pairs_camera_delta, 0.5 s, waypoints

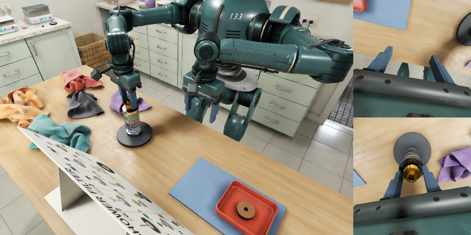R -165 -54 751, 1 76 65, -71 -45 54, 42. L 73 -16 669, -2 76 64, -78 -41 47, 80. Base. Camera 610, 1 -76 -65

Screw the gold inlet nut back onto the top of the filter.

R: position x=+0 y=+0 z=+0 rotation rx=+0.1 ry=-3.7 rz=-3.3 grip=-15 | L: position x=+0 y=+0 z=+0 | base forward=+0 left=+0 turn_left=+0.0
